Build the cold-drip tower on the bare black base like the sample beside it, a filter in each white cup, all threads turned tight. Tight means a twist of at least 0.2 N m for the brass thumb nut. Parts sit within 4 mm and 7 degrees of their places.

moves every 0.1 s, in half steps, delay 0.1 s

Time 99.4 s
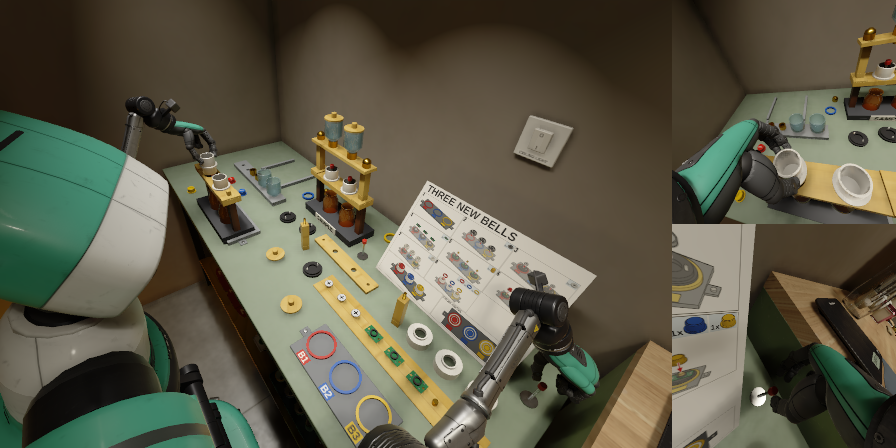C539 R615645319501600499592498462028t515525624i524569625m506568626r490540566l479539560e527615273 L401615476535593485461500408037t516482624i524429625m506430625r490457556l478458551e358631405

L501508498
L501510498
L498510499
L498510499
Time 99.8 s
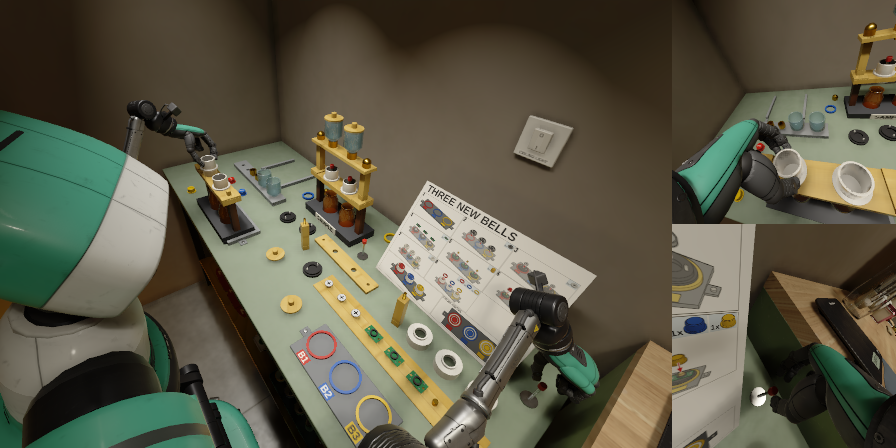C539 R615645319501600499592498462028t515525624i524569625m506568626r490540566l479539560e527615273 L401618476535593485461500408037t516482624i524429625m506430625r490457556l478458551e358632404

L500510500
L500510500t499488498m500507498
L500510500
L500510500
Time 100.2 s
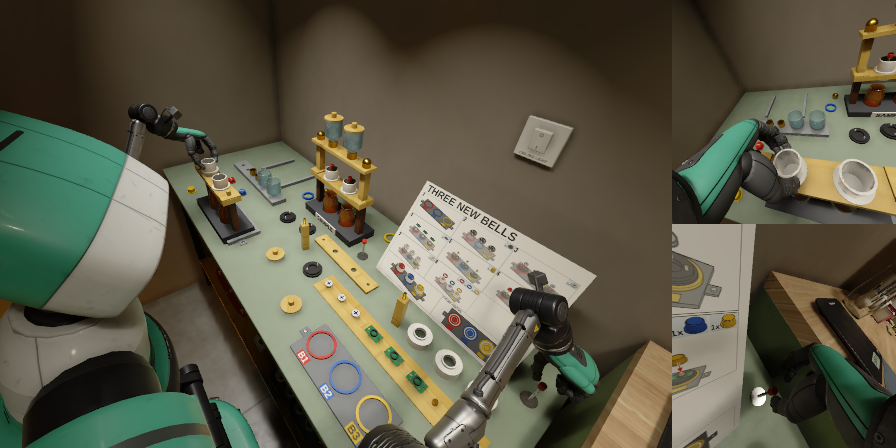C539 R615645319501600499592498462028t515525624i524569625m506568626r490540566l479539560e527615273 L401620476535593485461500408037t516482624i524429625m506430625r490457556l478458551e358634403

L499512497
L499510497
L500508500
L500506500
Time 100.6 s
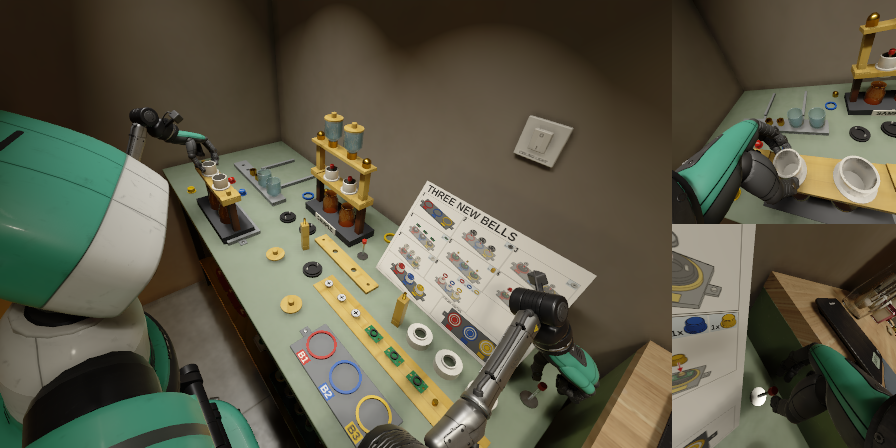C539 R615645319501600499592498462028t515525624i524569625m506568626r490540566l479539560e527615273 L401622476535593485461500408037t515482624i524429625m506429625r490457556l478458551e358635402

hold
hold
R500510500t500503500i500497500m500497500 Lt500491499m500506498
R499522502t500505500i500495500m500494500 Lt500497500i500501500m500502500
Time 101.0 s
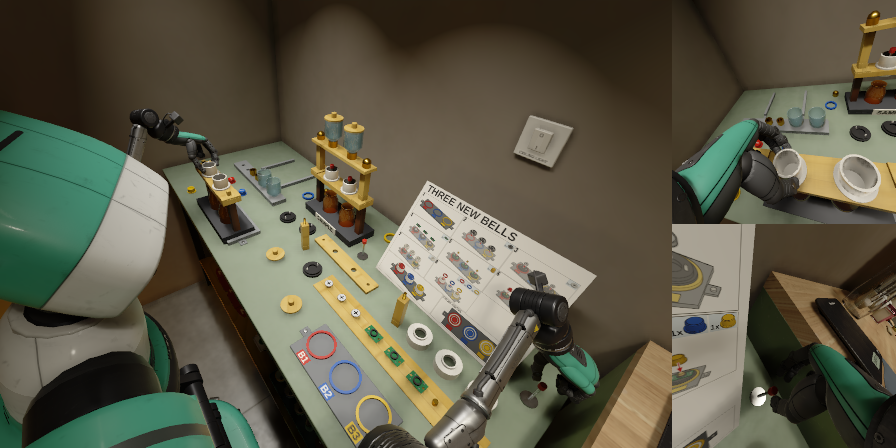C539 R615646319501600499592498462028t515525624i524569625m506568626r490540566l479539560e527615273 L401623476535593485461500408037t515482624i524430625m506430625r490457556l478458551e358636402

R497528501500502500500t500505500i500495500 Lt500501500i500499500m500499500
R497524501t500505500i500495500m500494500 Lt500501500i500498500
R500512500t500504500i500495500m500494500 Lt500502500i500498500m500498500
R500504500t500504500i500495500m500494500 Lt500502500i500497500m500497500
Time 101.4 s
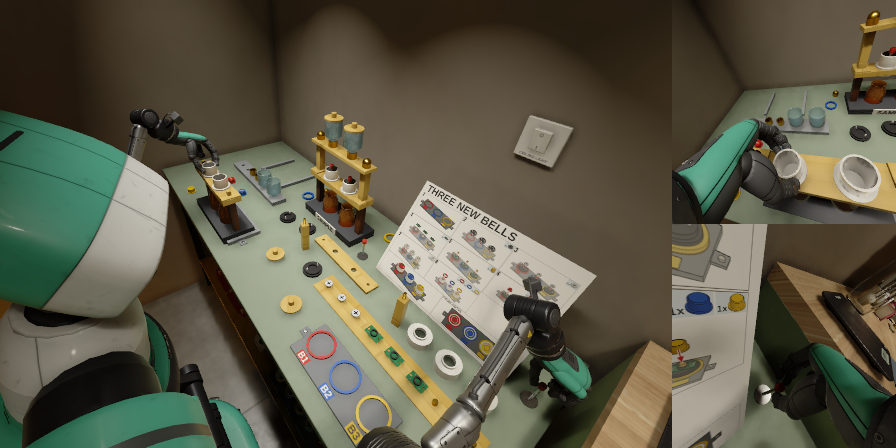C539 R614651319501600499592498461015t515531624i524563626m506561626r490540566l479539560e526617273 L401623476535593485461500408041t515484624i524428625m506428625r490457556l478458551e358636402

Rt500504500i500494500m500494500 Lt500505500i500493500m500492500r500501501l500501501
Rt500505500i500494500m500494500 Lt500506500i500490500m500491500r500501502
Rt499500500i500494500m500499500 Lt500503500r500502506l501502505
Ri500494500m500500499 Lr500501504l501501504
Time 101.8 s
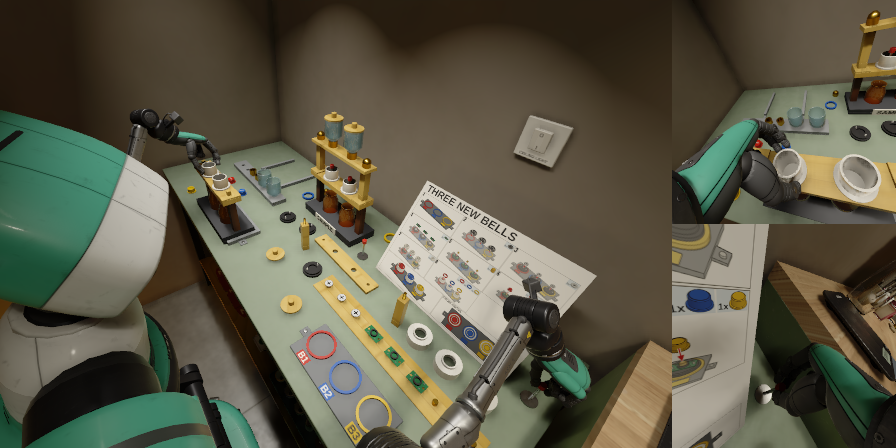C539 R614651319501600499592498461007t515534625i524556626m506556627r490540566l479539560e526617274 L401623476535593485461500408054t515489624i524420626m506420625r490458557l478459552e358636402

Rt500507498i499498499m500496498 Li499499500r500502506l501502504
Rt501512496i499498498m500493497r500500497l500500498 Lr500501505l500501504
Rl501500497 Ll500500504
Rt501511497i499497498r500500497
